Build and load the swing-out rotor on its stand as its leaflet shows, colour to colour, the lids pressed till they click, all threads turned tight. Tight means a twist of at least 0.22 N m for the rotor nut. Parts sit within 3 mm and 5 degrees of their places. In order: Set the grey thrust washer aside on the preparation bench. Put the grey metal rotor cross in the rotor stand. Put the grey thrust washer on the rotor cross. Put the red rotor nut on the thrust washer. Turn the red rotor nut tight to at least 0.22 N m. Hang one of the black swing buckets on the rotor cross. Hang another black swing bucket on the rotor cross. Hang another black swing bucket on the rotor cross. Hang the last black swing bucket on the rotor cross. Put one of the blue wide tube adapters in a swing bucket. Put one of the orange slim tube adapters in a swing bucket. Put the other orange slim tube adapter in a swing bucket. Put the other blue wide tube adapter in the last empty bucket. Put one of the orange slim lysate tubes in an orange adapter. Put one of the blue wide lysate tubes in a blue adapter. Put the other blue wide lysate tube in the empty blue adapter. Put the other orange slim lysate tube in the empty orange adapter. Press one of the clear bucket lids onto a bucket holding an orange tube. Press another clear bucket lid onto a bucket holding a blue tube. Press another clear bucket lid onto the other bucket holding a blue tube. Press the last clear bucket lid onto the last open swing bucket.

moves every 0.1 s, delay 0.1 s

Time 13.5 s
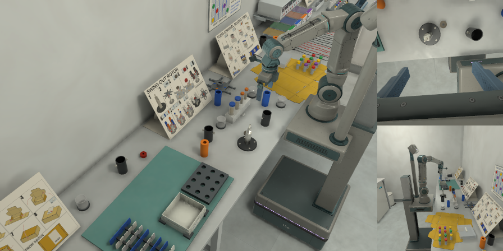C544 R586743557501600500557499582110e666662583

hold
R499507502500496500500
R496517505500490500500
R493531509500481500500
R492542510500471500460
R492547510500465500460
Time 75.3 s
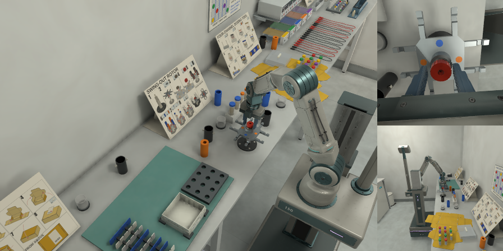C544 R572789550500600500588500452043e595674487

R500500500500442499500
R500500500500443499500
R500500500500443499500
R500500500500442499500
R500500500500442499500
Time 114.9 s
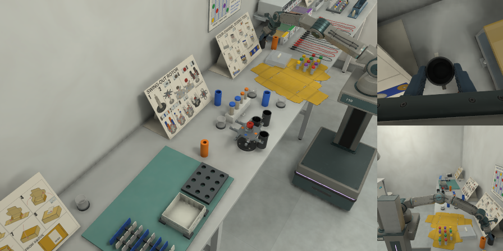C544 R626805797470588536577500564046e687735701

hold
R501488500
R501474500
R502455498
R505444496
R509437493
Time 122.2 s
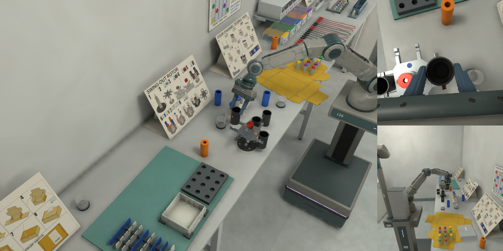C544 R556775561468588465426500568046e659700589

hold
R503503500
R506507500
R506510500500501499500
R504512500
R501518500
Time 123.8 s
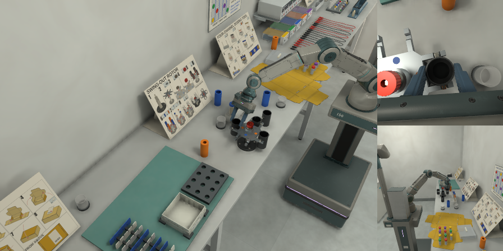C544 R558796561468588465427501568046e655706590

hold
hold
hold
R500501500500500500512
hold
R500500500
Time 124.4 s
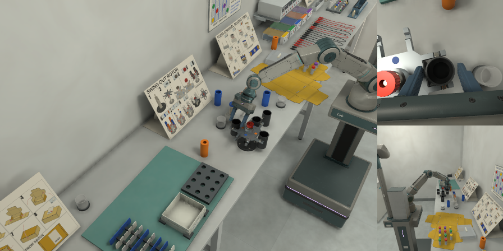C544 R558796561468588465427501569059e655706590

hold
R500494500
R500482500
R506476510501504499511e512484497
R518481531502512497500e520474498
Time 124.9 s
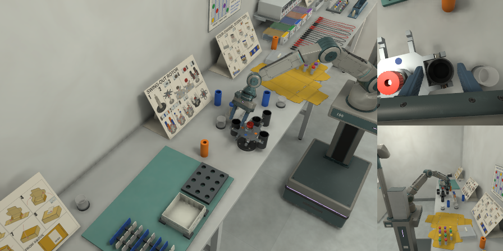C544 R558793561468588465427501569058e656704590

R530489547504520495500
R539495553505526493500
R547499547505531491500
R555502537505533490500
R561503525504532490500
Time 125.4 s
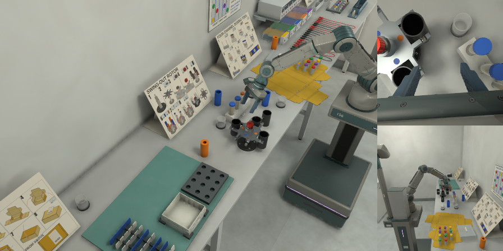C544 R573788582467593483457501590069e668690587

R564505514503529490500
R557508507501524492500
R542511503501516494500
R525510501501509496500
R511505500
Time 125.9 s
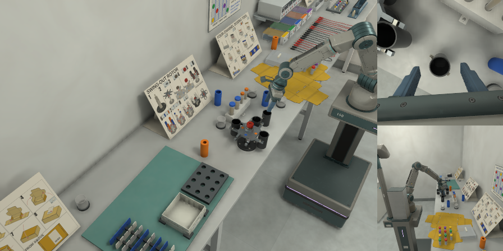C544 R602791590478597500502501600069e684681579

hold
hold
hold
R500501499
hold
R500507498
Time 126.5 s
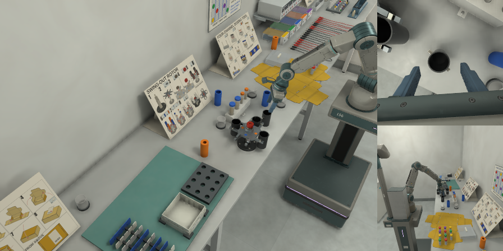C544 R605792590479598501505500600069e685680578

R500515498
R499521498
R497523499
R496521500
R496517500
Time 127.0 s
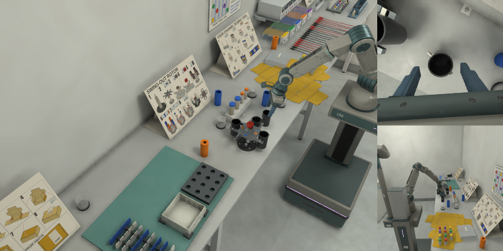C544 R604800589480598501505500600069e680684577

R498510500
R499506500
hold
hold
R500499500500500500471
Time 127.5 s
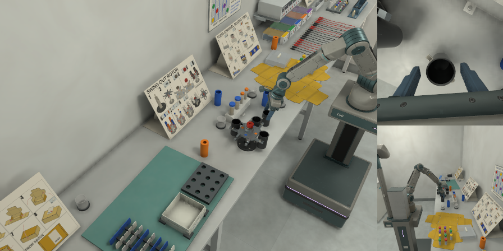C544 R603806589480598501505500600069e677687577

hold
R500500500
hold
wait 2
R500489500
R500475500
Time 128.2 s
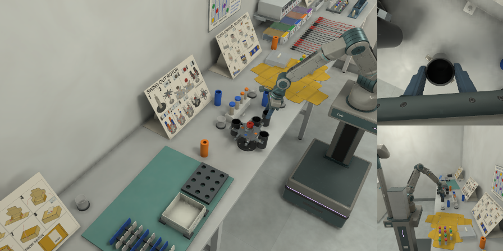C544 R603805589480598501505500600047e677687577

R499457501e522485499
R498446501
R497440501
R497439502
R497441502
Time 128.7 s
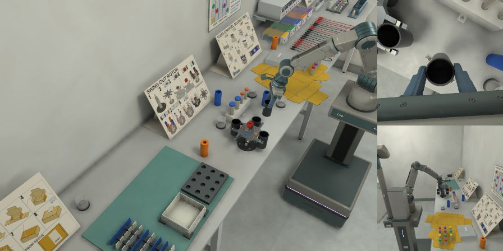C544 R602787589480598501504500600047e687679578

R497444502
R498456502
R499470502
R499486500
hold
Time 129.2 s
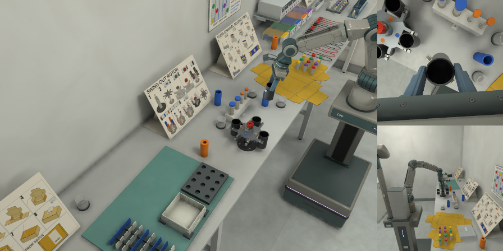C544 R601760591480598501504500600047e696673582

R500500500
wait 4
R500500500
hold
hold
B504500500
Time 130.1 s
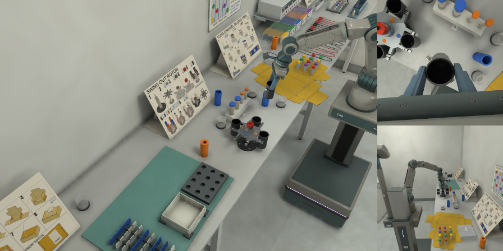C544 R601758591480598501504500600047e696673582

B516500500
B532500500
B546500500
B553500500
B552500500
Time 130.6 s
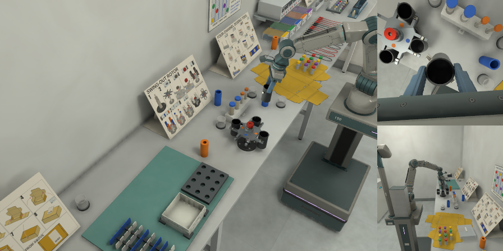C544 R594758582480598501504500600047e689673573

B544500500
B529500500
B512500500
hold
hold
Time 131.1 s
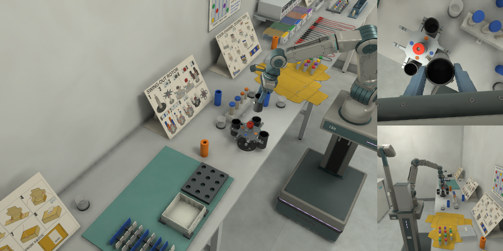C544 R583758565480598501504499600047e678673557

hold
hold
hold
R499499499500499500500
R494496492500493500500
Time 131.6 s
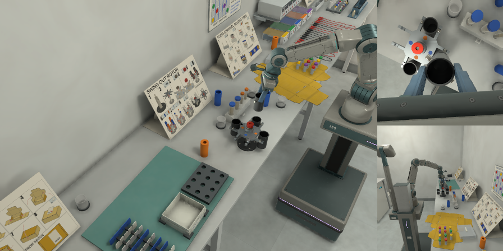C544 R584758566480598501504500600047e679673558

R489493484500485500500
R483494476500474500500
R480497471500467500500
R479500470500463500500
R481501472500462500500
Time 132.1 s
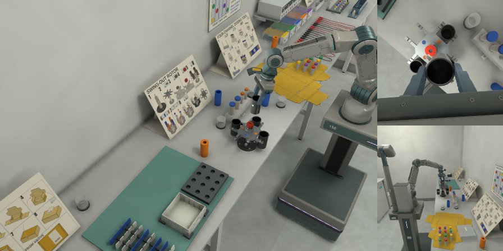C544 R577756557481598494471500596047e673675558

R483502474499462500500
R484504476499462500500
R485508477499462500500
R485511477500462500500
R486515479500462500500
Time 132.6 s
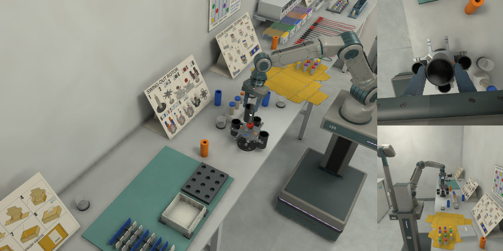C544 R568758544489598482417501556047e661683560

R488520481500462500500
R491527485500463500500
R494531488500465500500e475526498
R497530493500472500500e481522497
R499525497499480500500e487516499
